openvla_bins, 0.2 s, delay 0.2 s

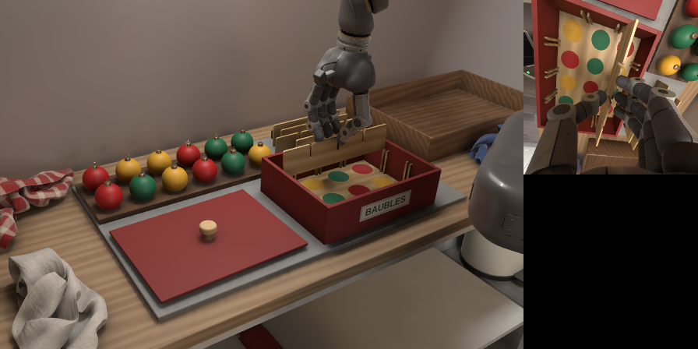R 150 -89 1133, -10 84 52, -70 -44 56, 13, tips 0 -19 176, 30 17 179, 0 17 178, -30 17 178. Base. Camera 628, 3 -87 -49

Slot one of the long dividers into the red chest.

128 128 130 120 118 130 21 128 128 128 128 128 128 128 128 128 128 128 128 128 128 128
